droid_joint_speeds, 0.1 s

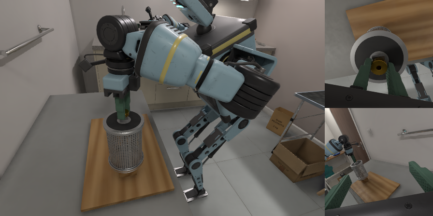R joints 106 114 -54 142 -14 22 -49, 372 -272 422, 65 76 -7, 75 -65 -9, 110. L joints 133 53 -84 88 -83 107 10, 541 351 269, 0 0 -100, -44 -90 0, 28. Torso joints 363. Base. Camera 570 761 533, -28 -81 -52, -95 29 7

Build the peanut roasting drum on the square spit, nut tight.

[0.00, 0.00, 0.00, 0.00, 0.00, 0.00, 0.00, 0.00, -0.03, 0.00, 0.05, 0.00, -0.03, 0.02, -0.71, 0.86, 0.000, 0.000, 0.000, 0.00]
